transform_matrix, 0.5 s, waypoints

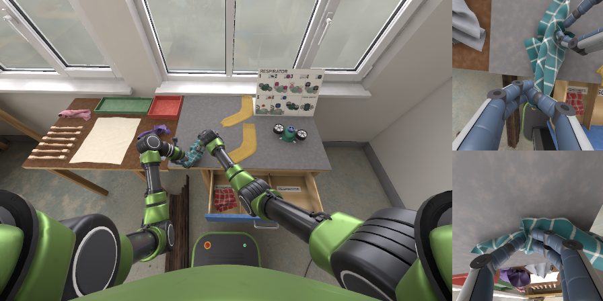R 642 161 791, 8 42 -90, -98 18 0, 13, tips 0 -15 145, 12 15 146, -12 15 146. L 515 239 854, 21 0 -98, -1 -100 0, 0, tips 0 3 144, 12 2 146, -12 -2 147. Base. Head 0 57. Camera 104 2 1601, 54 0 -84, 0 -100 0
right matrix: -0.165 -0.983 0.077 0.642 -0.888 0.183 0.423 0.161 -0.430 0.001 -0.903 0.791; gripper: 0.013; thumb: 0.000 -0.015 0.145; index: 0.012 0.015 0.146; middle: -0.012 0.015 0.146
left matrix: 0.978 -0.010 0.209 0.515 -0.010 -1.000 -0.001 0.239 0.209 -0.001 -0.978 0.854; gripper: 0.000; thumb: 0.000 0.003 0.144; index: 0.012 0.002 0.146; middle: -0.012 -0.002 0.147
base: 0.000 0.000 0.000
head: 0.002 0.999

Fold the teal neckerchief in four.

right matrix: -0.165 -0.983 0.078 0.646 -0.887 0.183 0.423 0.160 -0.430 0.000 -0.903 0.792; gripper: 0.000; thumb: 0.000 -0.008 0.145; index: 0.012 0.006 0.147; middle: -0.012 0.006 0.146
left matrix: 0.978 -0.010 0.209 0.515 -0.010 -1.000 0.000 0.239 0.209 -0.002 -0.978 0.854; thumb: 0.000 -0.020 0.130; index: 0.012 0.020 0.135; middle: -0.012 0.020 0.134
